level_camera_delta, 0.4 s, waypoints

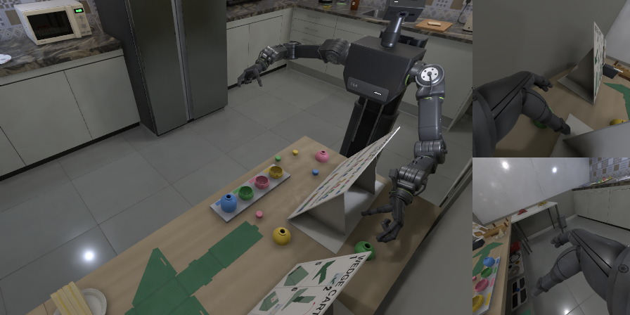R 68 564 1200, -3 53 -85, -100 0 3, 81, tips 13 -11 103, 20 89 104, 5 90 105, -8 34 56, -18 33 50. L 418 693 500, -83 55 -12, -15 0 99, 78, tips 13 6 105, 20 -85 105, 6 -85 105, -8 -33 56, -18 -33 50. Base. Camera 796, 0 65 76, 100 0 0

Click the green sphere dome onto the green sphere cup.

R500500500t500500500r500500500l500499501 L515535519502495485499t500500500i500499500m500499500r500500500l500500500 B500500500
